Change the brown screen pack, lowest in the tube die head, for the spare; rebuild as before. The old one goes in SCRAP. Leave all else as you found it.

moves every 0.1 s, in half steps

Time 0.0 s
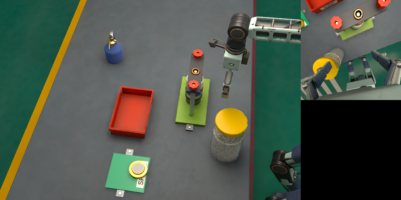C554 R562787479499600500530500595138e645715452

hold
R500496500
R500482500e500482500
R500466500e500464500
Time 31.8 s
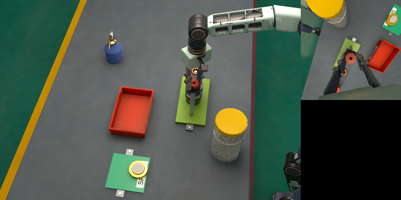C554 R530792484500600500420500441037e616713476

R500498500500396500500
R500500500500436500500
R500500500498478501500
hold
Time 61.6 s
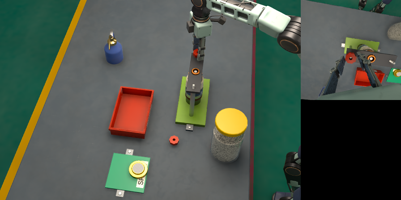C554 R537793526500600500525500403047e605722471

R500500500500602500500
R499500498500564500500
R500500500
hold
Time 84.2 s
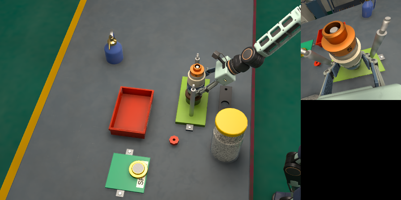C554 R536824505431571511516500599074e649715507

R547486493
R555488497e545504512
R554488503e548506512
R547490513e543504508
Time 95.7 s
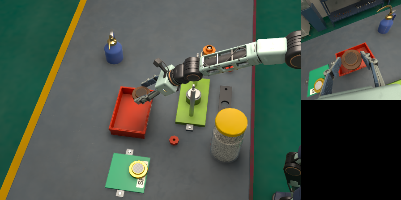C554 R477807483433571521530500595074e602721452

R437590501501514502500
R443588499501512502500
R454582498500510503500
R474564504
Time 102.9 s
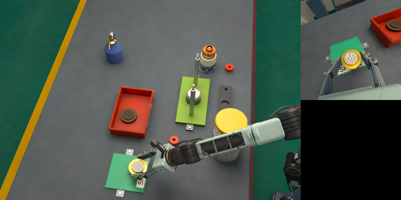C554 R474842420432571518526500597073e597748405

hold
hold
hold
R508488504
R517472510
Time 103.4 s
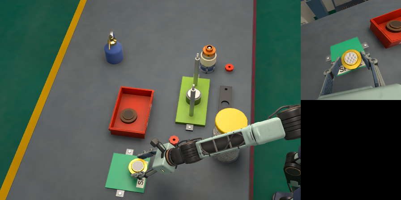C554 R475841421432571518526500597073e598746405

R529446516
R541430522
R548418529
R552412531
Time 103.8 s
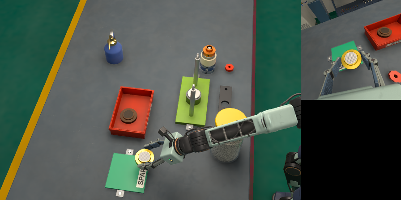C554 R482830424431570518526500597073e605732407

R552408531
R552410531502500499500
R553412536
R554414540
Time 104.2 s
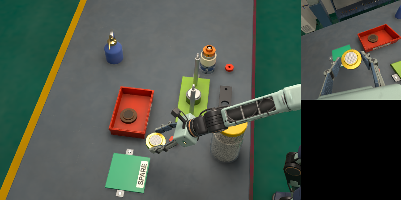C554 R495808432431570518525500597073e618715413

R557418548499498498500
R556424553e563436563
R557430562e564444565
R558436567502498499500
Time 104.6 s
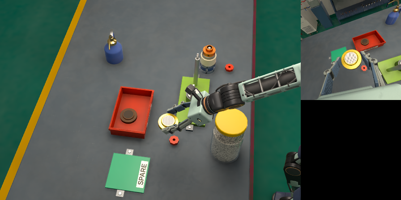C554 R505794441431571517524501597073e632701426

R558444574
R556450578500498500500
R555458583
R555466586500498500500
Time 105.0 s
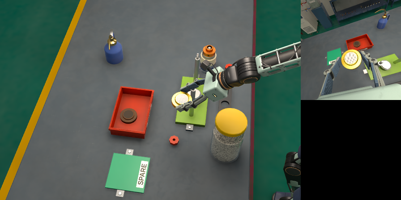C554 R520781460431570516522500597073e646693440

R553476587
R550480590500498500500
R550484593
R552484596502496499500
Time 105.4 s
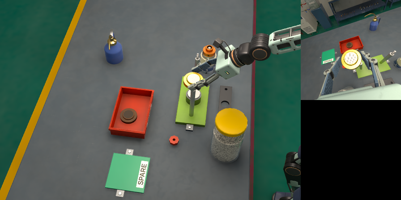C554 R531777479430570515521500598073e656690449

R552488596
R550494593500496500500
R552514589
R553534580500498500500
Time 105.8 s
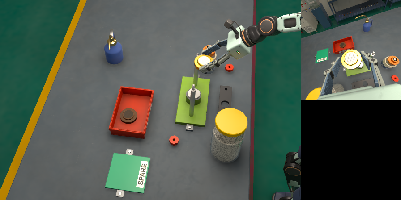C554 R541775497430570513518500598073e661690452

R545564559502498499500
R536586536
R525602514
R516602496e441514518
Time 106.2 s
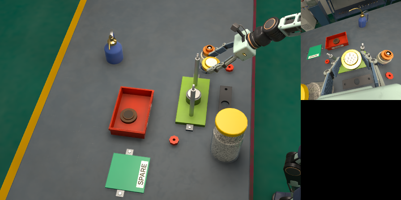C554 R551793508430571512517500599073e654691456

R511606485500498500500e431518518
R508606480
R504602482
R498596484502500499500
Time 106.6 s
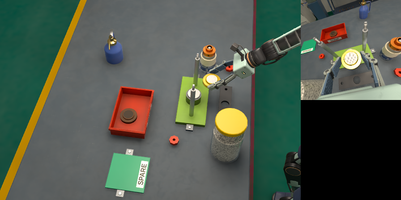C554 R552813505430570511516500599073e638696460

R475574493
R454548501
R440528506
R435516510
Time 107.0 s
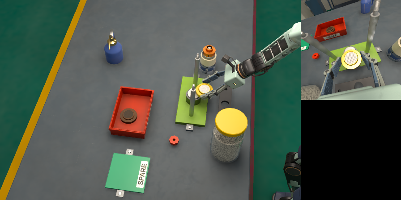C554 R543829504430571512516500599073e622705461

R446508507
R464504504
R482502503
hold
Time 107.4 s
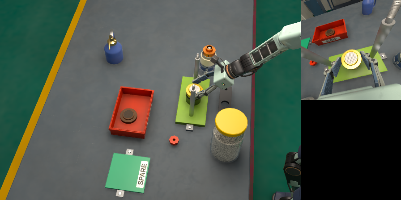C554 R535830505430571512516500599073e617708462

R500498500
hold
hold
hold
R499506498
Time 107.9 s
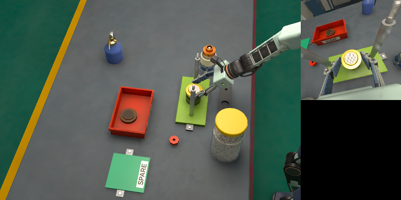C554 R535830505430571512516500599073e617708462

R499512498
R499514498
R500512500
R500512500
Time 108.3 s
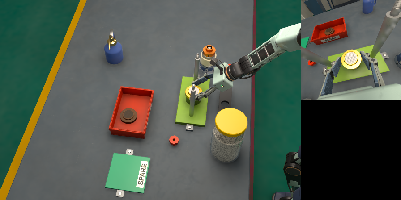C554 R534833505430571512516500599073e615710462

R500512500
R500508500
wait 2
R502504499
R502502499500500500510
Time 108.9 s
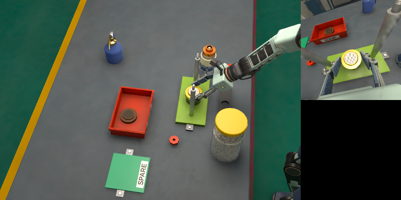C554 R534834505430570512516500599073e614711461

hold
hold
R500500500
R503500500
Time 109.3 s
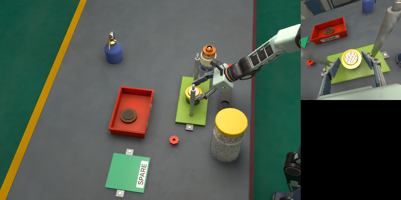C554 R534834505430570512516500599083e614711461

R513496498
R528494495e521486505
R549490492e530478503
R568486495
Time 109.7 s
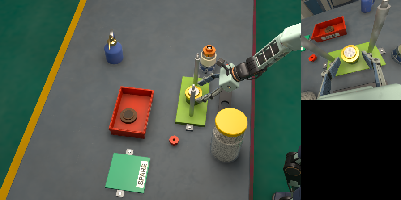C554 R542832504430570512517500599083e618708462

R575488508
R576492527
R567484552
R559474571
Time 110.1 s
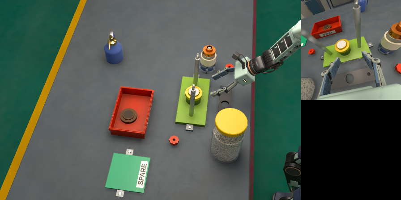C554 R558829511430570512516500599083e625704465

R552466579
R551464584
R548474584
R545490586
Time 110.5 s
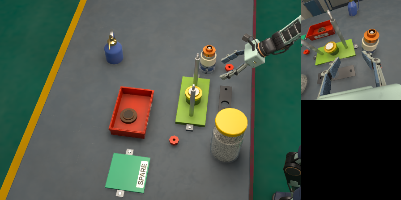C554 R569823529430570512516500599083e632702472

R535520583
R525546578
R515568568500500500500
R507580557
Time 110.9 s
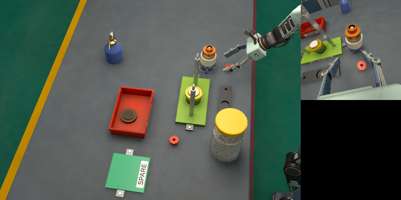C554 R574834545430571511516500599083e626711485

R498576546
R493560537
R483538524
R477520512
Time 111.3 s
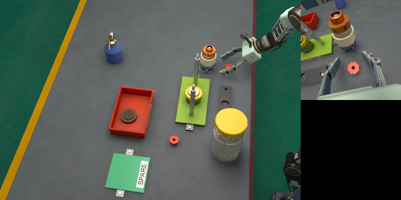C554 R571845552430571511516500599083e619723495

R482506503
hold
hold
R500500500
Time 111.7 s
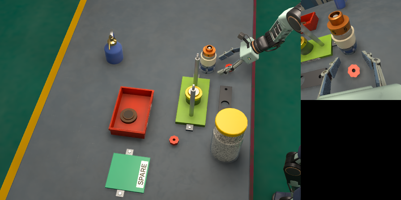C554 R570845552430571512516500599083e618724495

R498500501500500500503
R488502501
R477504502
R461506504
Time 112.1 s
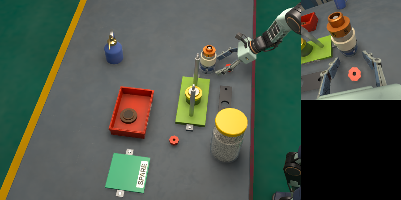C554 R567846553430571511516500599086e617725495

R452506505
R450508506
R453508507
R467508506
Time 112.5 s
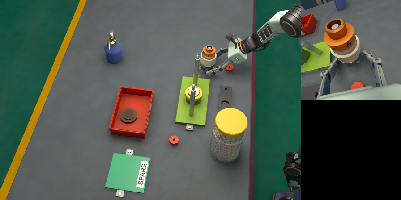C554 R556848554430571511516500599086e614728494

R478504504
R490500503
R497500500
hold
R500502500500500500460
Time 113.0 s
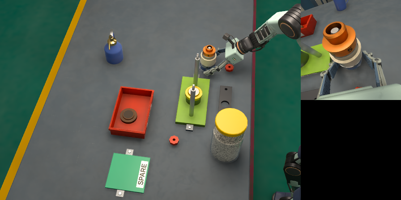C554 R554848555430571511516500599086e613729494

R500500500500500500460
R500500500500500500460
R500500500500500500460
R500500500500500500490
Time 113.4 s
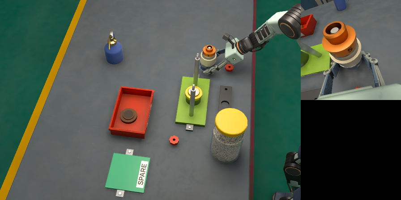C554 R554848555430571511516500599074e613729494

R500500500500500500490
R500498500500500500490
R500494500
R500486500
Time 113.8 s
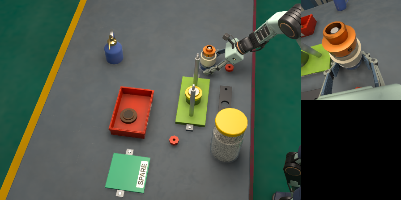C554 R554848555430571511516500599074e613729494

R500474500
R500464500
R498456501
R501456502
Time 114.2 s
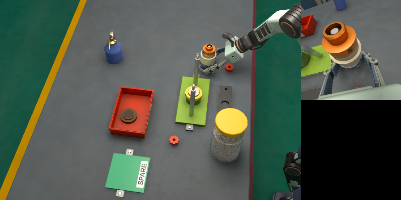C554 R554845555431572511516500599074e614727493

R507460500
hold
hold
hold
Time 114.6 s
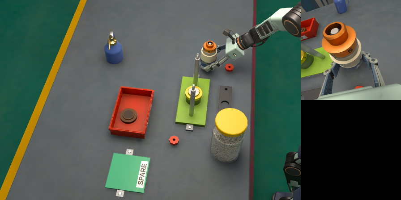C554 R554842555431571511516500599074e615725492

hold
hold
R505482496
R505482496
